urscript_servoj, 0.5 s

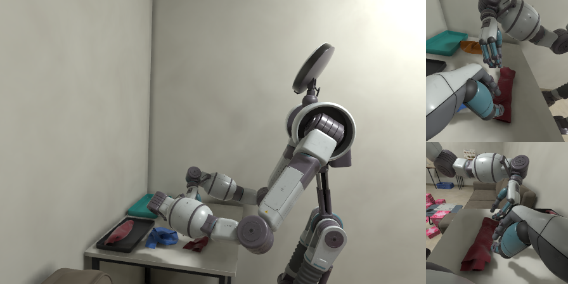R joints 28 2 -5 91 55 -106 -41, 549 -29 88, -43 21 -88, 31 95 7, 8, tips 21 44 153, 30 72 155, 6 72 155. L joints 39 28 -32 82 82 -96 -29, 547 129 75, -62 -8 -78, -29 95 14, 27, tips 21 -34 153, 30 -81 155, 6 -82 154. Torso joints 553. Base. Camera 266 1400 704, 16 -98 -14, -98 -17 6
servoj([0.4883, 0.0427, -0.0910, 1.5903, 0.9626, -1.8575, -0.7197]) # right
rq_move(237) # right
set_thumb([0.021, 0.044, 0.153]) # right
set_index([0.030, 0.072, 0.155]) # right
set_middle([0.006, 0.072, 0.155]) # right
servoj([0.6806, 0.4860, -0.5506, 1.4394, 1.4344, -1.6741, -0.5127]) # left
rq_move(198) # left
set_thumb([0.021, -0.034, 0.153]) # left
set_index([0.030, -0.081, 0.155]) # left
set_middle([0.006, -0.082, 0.154]) # left
set_torso([0.553])
set_base([0.000, 0.000, 0.0000])

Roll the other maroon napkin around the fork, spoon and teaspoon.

servoj([0.3892, 0.1912, -0.2486, 1.8541, 0.8730, -1.6243, -0.5214]) # right
rq_move(238) # right
set_thumb([0.022, 0.044, 0.153]) # right
set_middle([0.006, 0.072, 0.154]) # right
servoj([0.5586, 0.5906, -0.5107, 1.7527, 1.2257, -1.4760, -0.3654]) # left
rq_move(210) # left
set_thumb([0.022, -0.038, 0.153]) # left
set_index([0.030, -0.079, 0.154]) # left
set_middle([0.006, -0.079, 0.154]) # left
set_base([0.000, 0.000, -0.0001])
